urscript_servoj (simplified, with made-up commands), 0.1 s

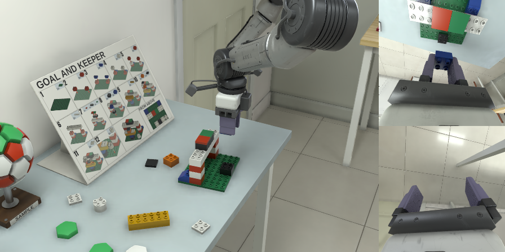R joints -48 1 3 87 25 -66 1, -101 -194 684, -37 36 -85, 37 90 22, 94. L joints -7 75 -68 136 15 -62 46, 107 324 905, 0 0 -100, -51 -86 0, 31. Torso joints 522. Base. Camera 393 1302 1492, -16 -85 -50, -98 19 -1
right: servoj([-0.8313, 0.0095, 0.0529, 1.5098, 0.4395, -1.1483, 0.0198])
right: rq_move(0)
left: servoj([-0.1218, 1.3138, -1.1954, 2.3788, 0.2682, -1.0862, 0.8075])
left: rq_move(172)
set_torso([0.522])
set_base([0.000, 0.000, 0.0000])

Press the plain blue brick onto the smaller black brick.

left: servoj([-0.1367, 1.2354, -1.2088, 2.2493, 0.2360, -1.0309, 0.7886])
left: rq_move(253)
set_base([0.000, 0.000, -0.0001])
